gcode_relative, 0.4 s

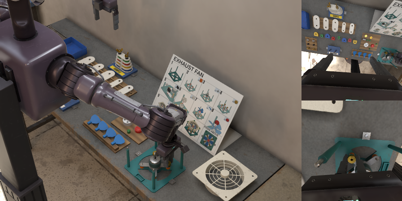R 374 -373 40, 0 0 -100, -100 -7 0, 23. L 511 114 467, 0 0 -100, 0 -100 0, 110. Base. Camera -576 -1173 1452, 55 52 -65, 68 -73 -1

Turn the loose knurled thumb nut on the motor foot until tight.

T1 G91 G1 X-0.4 Y-0.3 Z-0.1 A0.0 B0.0 C7.4 S37.8
